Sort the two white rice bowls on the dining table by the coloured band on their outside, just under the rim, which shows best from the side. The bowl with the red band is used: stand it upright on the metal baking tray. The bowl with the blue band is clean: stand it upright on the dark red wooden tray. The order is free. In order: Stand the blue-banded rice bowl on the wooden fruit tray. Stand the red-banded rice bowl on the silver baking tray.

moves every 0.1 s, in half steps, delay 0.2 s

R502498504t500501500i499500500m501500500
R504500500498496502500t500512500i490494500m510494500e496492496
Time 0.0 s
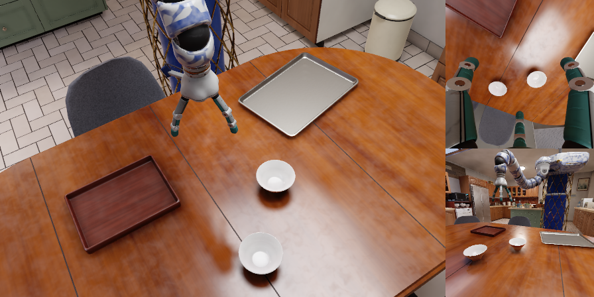C551 R476676418500600500587500550142t500418647i571541647m429541647e447613476

R508504497495490506500e493476491
R515510492493480511500t500510499i491495499m509495499e503468490
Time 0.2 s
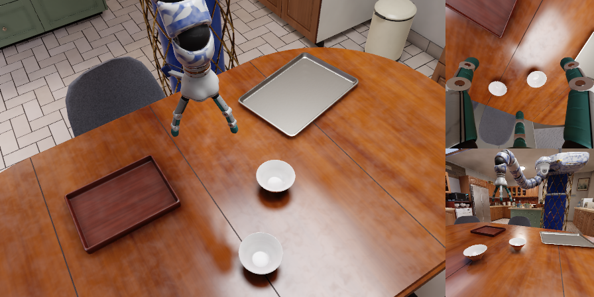C551 R477676418500600500586500550140t500422647i568539647m432539647e447613476

R522514484488472517500t500507499i491495499m509495499
R531516473484464520500t500506500i490495500m510495500
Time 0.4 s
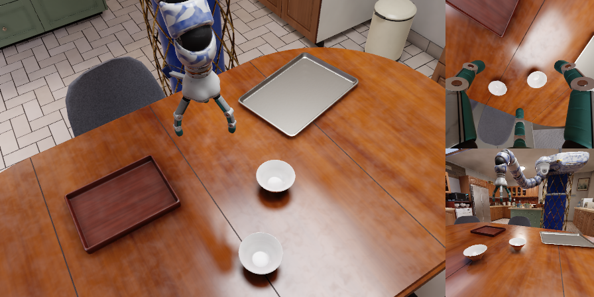C551 R477677417497600499584503554123t500430647i560535647m440535647e447610476

R536520468482460520500t500505500i490494500m510494500
R539520460480458520500t500506500i489494500m511494500
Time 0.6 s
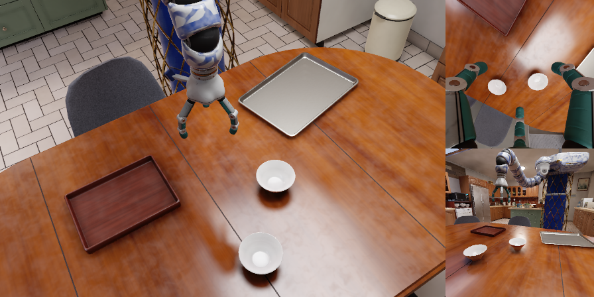C551 R479679415492600494578510561111t500435646i554532646m446532646e450608475

R541522458478458520500t500507500i490494500m510494500
R542522450476458519500t500508500i490494500m510494500
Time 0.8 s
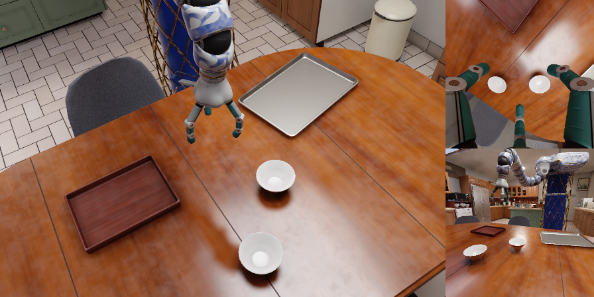C551 R482680411488599488570517569100t500438646i548528647m452528647e454605474

R544522444474458517500t500509500i490494500m510494500
R544522442474458515500t500509500i490494500m510494500
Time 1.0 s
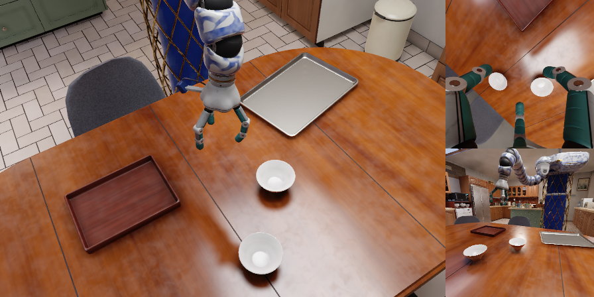C551 R485682407484597481560525576087t500443647i542525647m458525647e458604474

R547522441472456515500t500509500i490494500m510494500e544512503
R549522441470456513500t500511500i490494500m510494500
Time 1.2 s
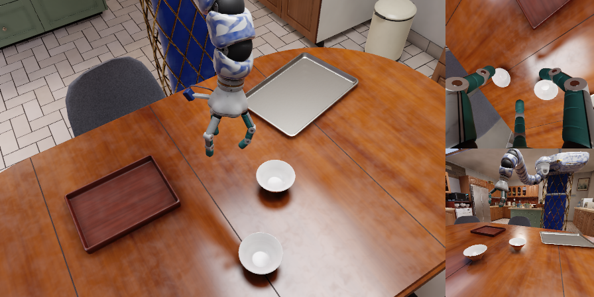C551 R489684402482595473550533580074t500449646i536521647m464521647e463602474

R551524439471456511500t500512500i489494500m511494500
R551522437471456509500t500512500i494497500m506497500
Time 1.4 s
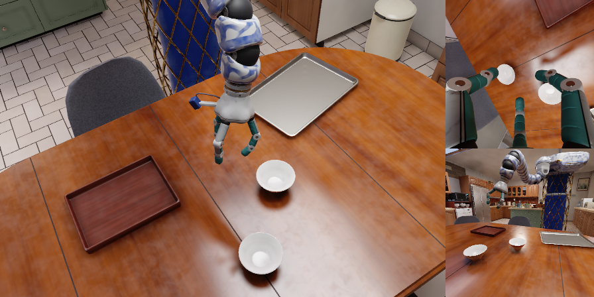C551 R492686397482592464539540583061t500455647i530518647m470518647e466604474

R549524437469456509500t500512500i495497500m505497500
R549522439469458507500t500512500i497498500m503498500
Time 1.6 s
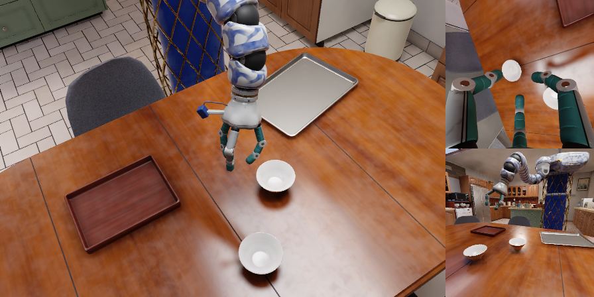C551 R497688391485588455527548584047t500463647i525515647m475515647e469604474

R546520445469460505500t500503499i493496498m507496498
R543516452474464501500t500512495i481489491m519489491
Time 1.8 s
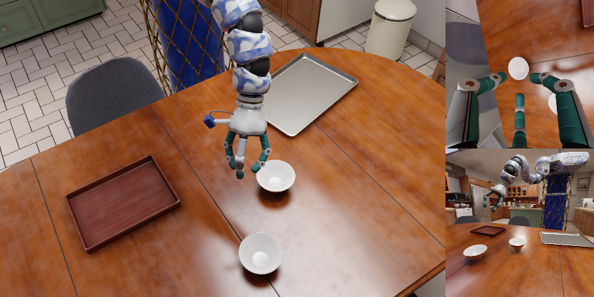C551 R500691385488584446516555582039t500470647i523513647m477513647e472605473

R534516461478468500500t500505499i494497498m506497498
R527512475484476500500t500513496i488493494m512493494
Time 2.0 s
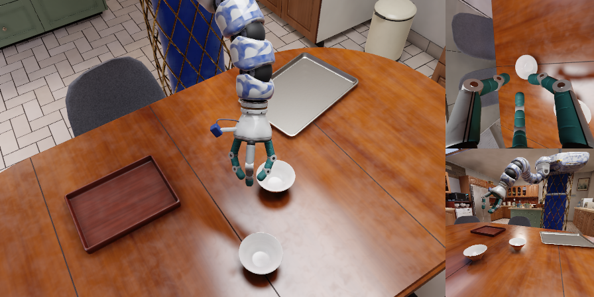C551 R504692381493579439508561579026t500474645i516509644m484509644e474606473

Rt500497502i506503503m494503503
Rt500495503i511506505m489506505
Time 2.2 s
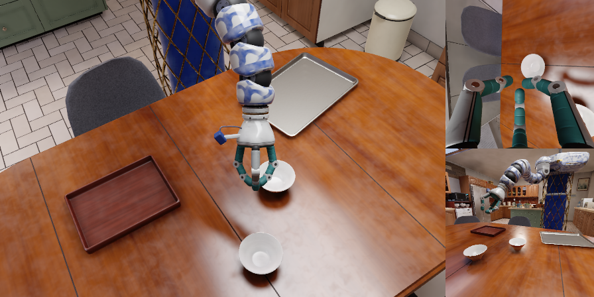C551 R507693378498576435501565576015t500480644i511507642m489507642e475607472

Ri512507505m488507505
hold
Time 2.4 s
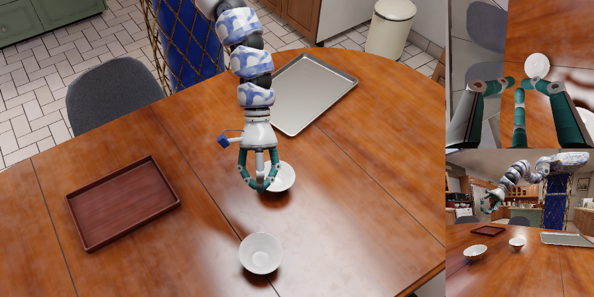C551 R508694377500575434500566575021t500477645i515508644m485508644e475607472

hold
hold
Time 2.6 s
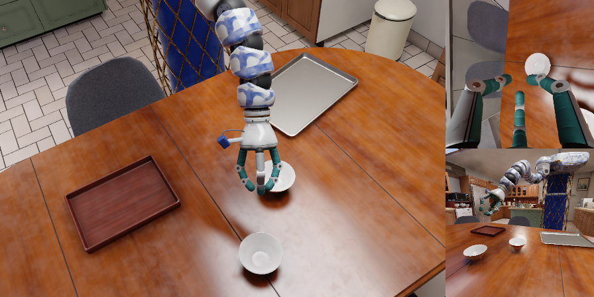C551 R508694377500575434499566575032t500475647i521512646m479512646e475607472

hold
R500496504
R499494506
hold
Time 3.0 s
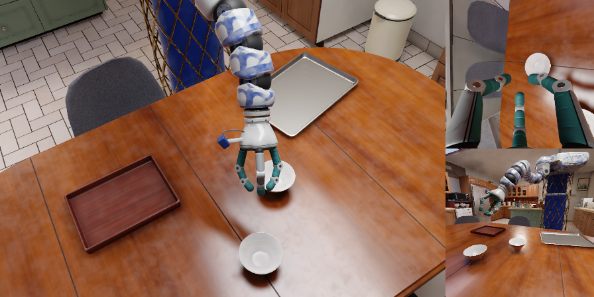C551 R508694377500575434499566575034t500475647i522512646m478512646e475607472

R502496504
hold
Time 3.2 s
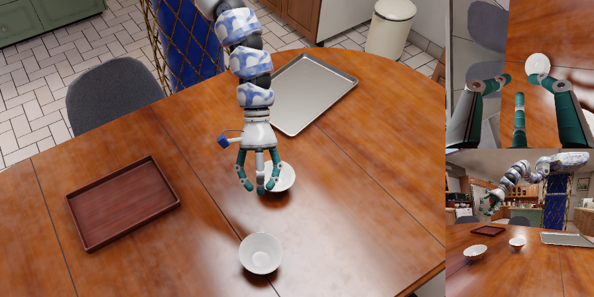C551 R507693377500575434499566575034t500475647i522512646m478512646e475607473

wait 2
Re496510498
R502504504e494516499
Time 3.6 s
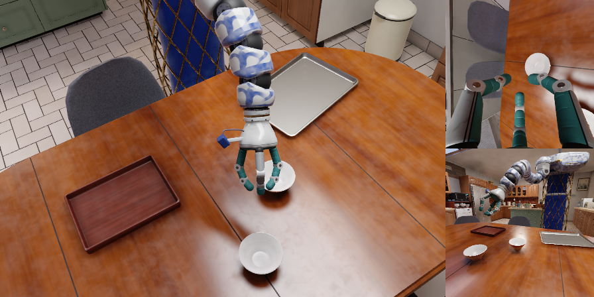C551 R507693377500575434499566575034t500475647i522512646m478512646e475607472

R500516504e494528499
R502532502e498540498
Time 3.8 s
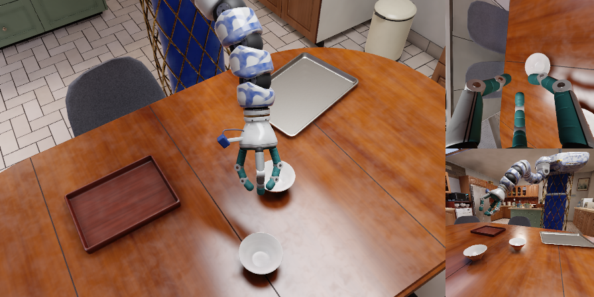C551 R507694377500575434499566575034t500475647i522512646m478512646e474608473

R502546502e500552498
R502558502e502562498
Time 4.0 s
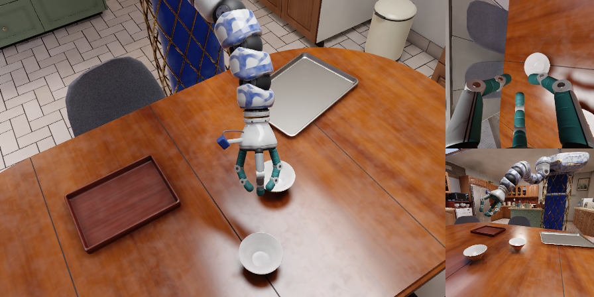C551 R507696378500575434499566575034t500475647i522512646m478512646e474611473

R502564502e498570498
R502564502e498570498
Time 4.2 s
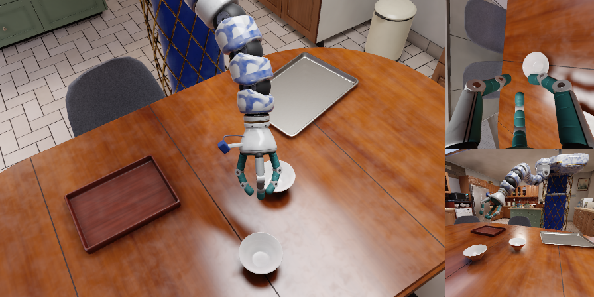C551 R507701377500575434499566575034t500475647i522512646m478512646e474615472

R500560502e500564498
R500554502e500560498
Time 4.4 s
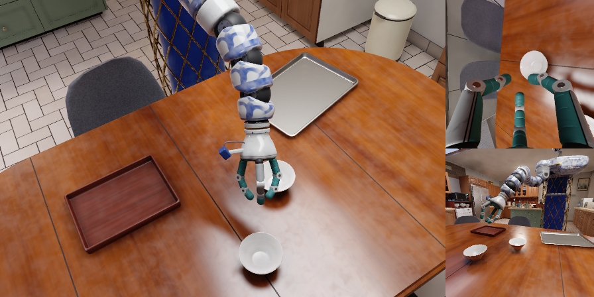C551 R508706377500575434499566575034t500475647i522512646m478512646e474621472

R500556502e500562498
R500558504e498564498
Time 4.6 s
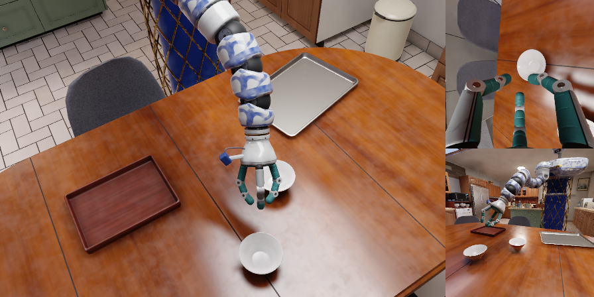C551 R508711377500575434499566575034t500475647i522512646m478512646e474626472

R500552504e500558498
R502550502e500556498
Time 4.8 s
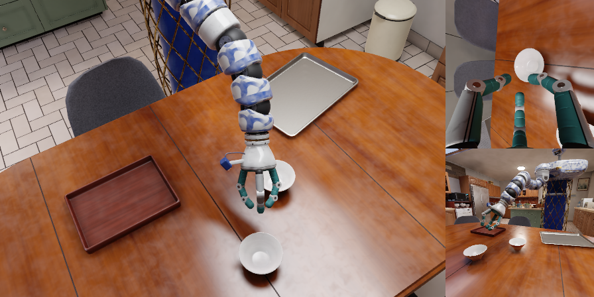C551 R507716377500575434499566575034t500475647i522512646m478512646e474630472

R502552502e500558498
R502554502e500560498
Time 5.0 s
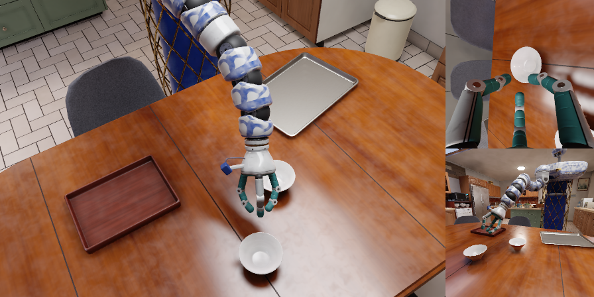C551 R507720377500575434499566575034t500475647i522512646m478512646e474635472

R500556502e498562498
R500550502e500556500
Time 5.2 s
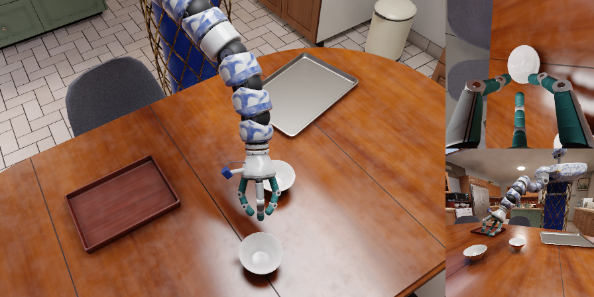C551 R508725377500575434499566575034t500475647i522512646m478512646e474639472

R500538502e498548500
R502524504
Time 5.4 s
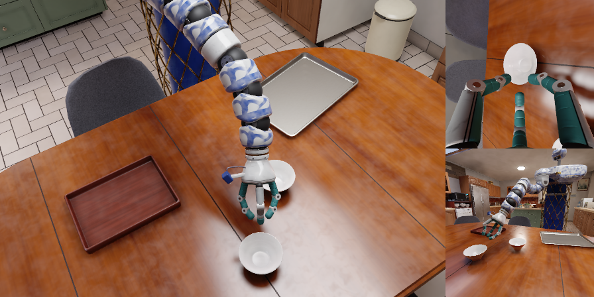C551 R507730377500575434499566575034t500475647i522512646m478512646e474644472

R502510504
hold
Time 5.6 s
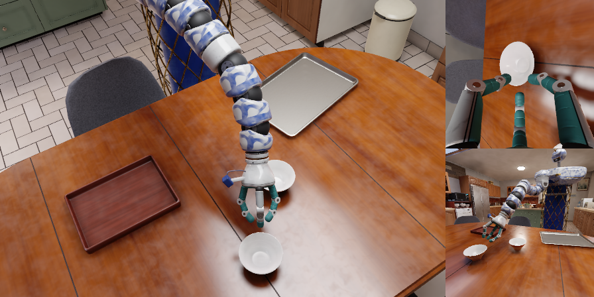C551 R507732377500575434499566575034t500475647i522512646m478512646e474647473

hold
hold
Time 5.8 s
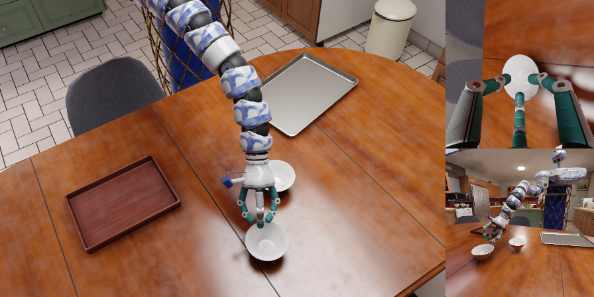C551 R507733377500575434499566575034t500475647i522512646m478512646e474647473

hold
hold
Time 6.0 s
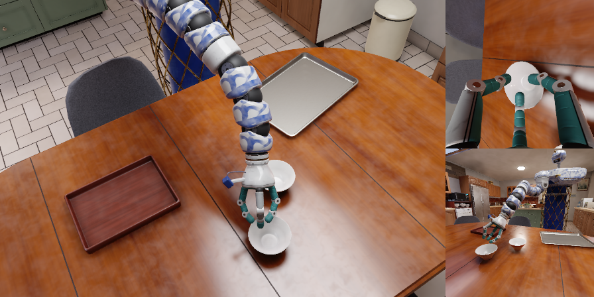C551 R508733378500575434499566575034t500475647i522512646m478512646e474648473

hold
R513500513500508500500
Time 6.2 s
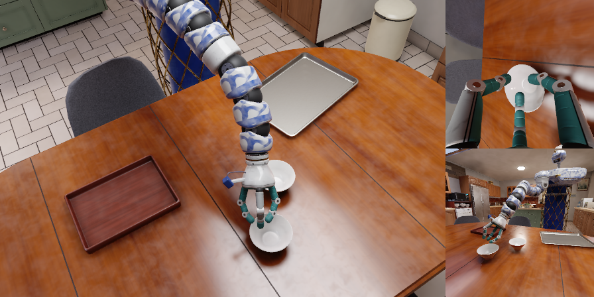C551 R508733378500575434499566575034t500475647i522512646m478512646e474648473

R527502527500514500500
R542504541500522500500
R549506550498528500500
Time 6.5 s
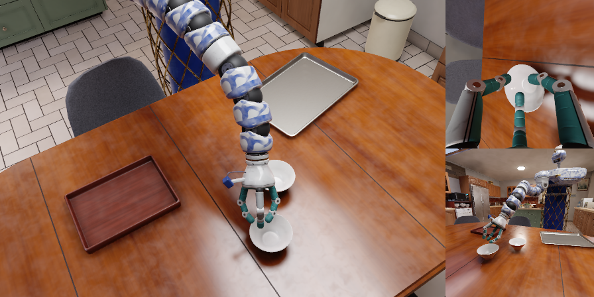C551 R508733378499575434501566575034t500475647i522513646m478512646e476649474

R549516554498528500500
R541532553500526500500
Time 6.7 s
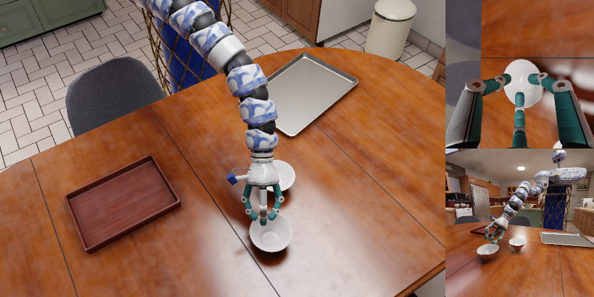C551 R512734382495575434505566575034t500475647i522513646m478512646e479651476

R527550533500518500500e541564514
R513562509t500506500i496498500m504498500
